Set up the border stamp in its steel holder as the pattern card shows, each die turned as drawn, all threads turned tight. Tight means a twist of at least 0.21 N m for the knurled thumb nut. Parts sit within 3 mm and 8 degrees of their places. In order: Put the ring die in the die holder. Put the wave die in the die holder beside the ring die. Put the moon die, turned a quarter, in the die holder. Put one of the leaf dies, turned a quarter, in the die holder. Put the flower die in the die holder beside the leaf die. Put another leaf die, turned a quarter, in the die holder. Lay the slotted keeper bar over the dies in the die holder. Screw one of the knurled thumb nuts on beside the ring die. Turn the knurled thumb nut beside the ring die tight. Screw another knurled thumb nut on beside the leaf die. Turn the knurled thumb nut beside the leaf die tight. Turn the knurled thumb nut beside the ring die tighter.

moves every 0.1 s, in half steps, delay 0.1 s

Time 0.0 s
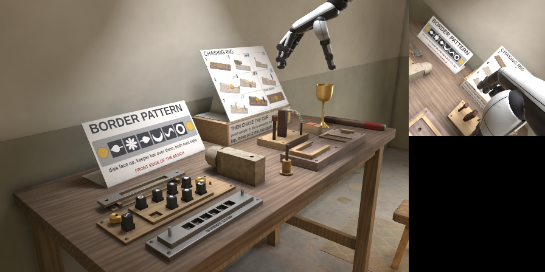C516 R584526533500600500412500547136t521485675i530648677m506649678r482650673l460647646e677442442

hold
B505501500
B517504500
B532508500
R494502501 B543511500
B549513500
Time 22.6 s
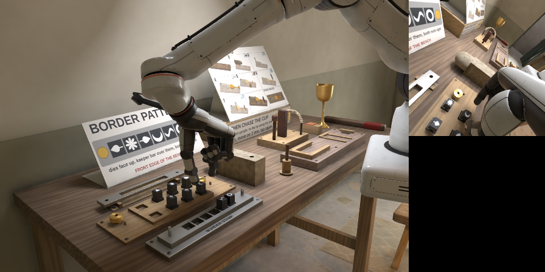C516 R500586451500600500568499573023t522536676i521597678m509561605r486557594l470555584e572476443

hold
hold
R500488502
R496480502
R496494502
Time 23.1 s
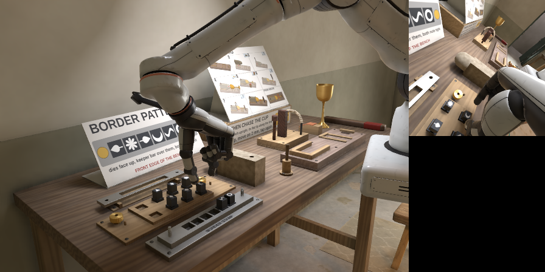C516 R500585451500600500569500573023t522536676i521597678m509561605r486557594l470555584e572477444

R500514502
R502514502
R502502500
hold
hold
R500508502500500502500t500502500i500496500
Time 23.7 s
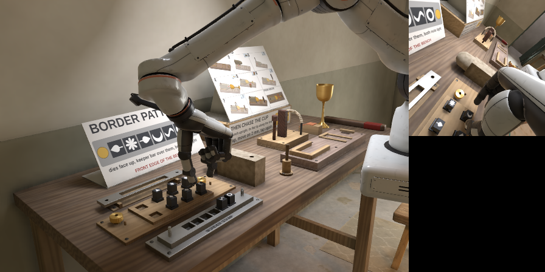C516 R499586451501600500569499573023t522536676i521597678m509561605r486557594l470555584e571478443

R500518502t500505500i500494500
R502520500i500493499
R502516500t500504500i500493499
R502510500t499504500i500494500
R500508500t500504500
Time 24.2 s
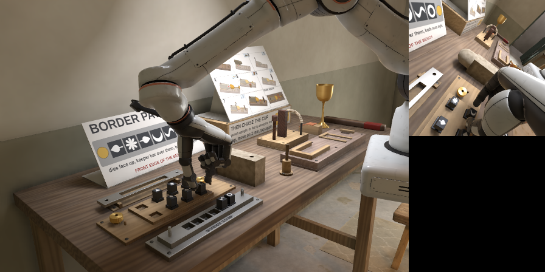C516 R499591451500600500569500572014t522541676i522591678m509562605r486557594l470555584e570480443

R500506500t500504500i501496500
R500504498t500504500i501494500
Rt500504500
Rt500504500i499500500
Rt500501500
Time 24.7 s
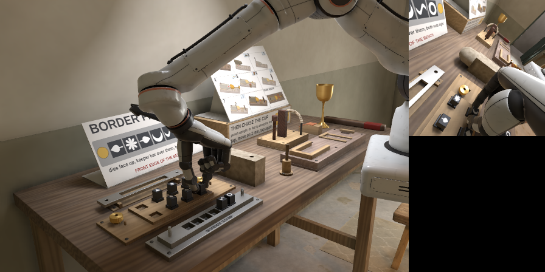C516 R498593451500600500569500573005t522546677i523584679m509562605r486557594l470555584e569481443

Rt500504499i501492498m500500499r500500499
Rt500509497i502486496m500500495r500500496l500501497
Rt501514496i503482495l501500496
Ri503484495m500500495r500500496l501501496
Rt501515496m500500496r500500496l501501496
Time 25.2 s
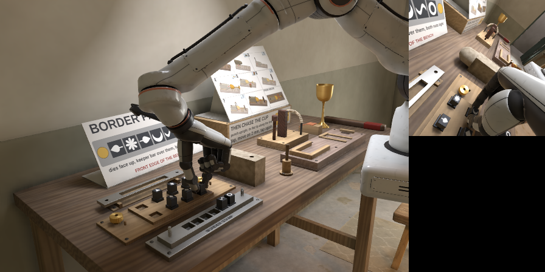C516 R498593451500600500569500573003t521548676i523582678m509562602r486557591l470556582e569481443

R502494500m500500496r500500496
R502474500498494502500m500500496r500501496l500501497
R502454496498482502500m500500496r500501496l500501497
R505446484500462500500m500500496r500501496l500501497
R510454473502444500500m500500496r499501496l500501497
